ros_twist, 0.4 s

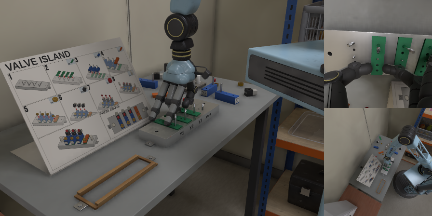R 467 249 39, 0 -1 -100, -48 87 -1, 20, tips 0 -24 158, 30 119 162, 0 19 160, -30 118 163. Base. Camera -406 702 460, 84 -37 -39, -40 -91 -1

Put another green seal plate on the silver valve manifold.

twist: {linear: {x: 0.000, y: 0.000, z: -0.008}, angular: {x: 0.01, y: -0.01, z: 0.00}}
gripper: {position: 0.005}
thumb: {thumb_x: 0.000, thumb_y: 0.000, thumb_z: 0.000}
index: {index_x: 0.000, index_y: 0.000, index_z: 0.000}
middle: {middle_x: 0.000, middle_y: 0.000, middle_z: 0.000}
ring: {ring_x: 0.000, ring_y: 0.000, ring_z: 0.000}
cmd_vel: {linear: {x: 0.000, y: 0.000}, angular: {z: 0.000}}
